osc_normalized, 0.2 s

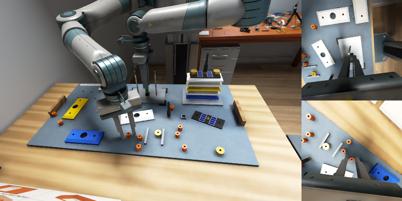R 711 -193 892, 0 0 -100, 47 -88 0, 31. L 471 -161 944, 0 0 -100, -100 0 0, 15. Base. Camera 1049 -15 1344, -75 -17 -64, -15 98 -9

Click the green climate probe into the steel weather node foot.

[0.000, 0.000, 0.000, 0.000, 0.000, 0.000, 0.51, -0.001, -0.005, -0.030, 0.000, 0.000, 0.000, 0.89, 0.000, 0.000, 0.000]
